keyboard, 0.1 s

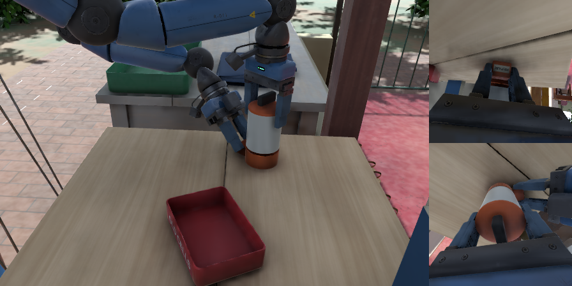R 112 339 700, 0 100 0, -66 0 75, 75. L 73 434 739, 49 71 -51, 72 0 70, 32. Base. Camera 457, 0 51 86, 100 -1 0

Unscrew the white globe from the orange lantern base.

R> q11 x10 L> x32
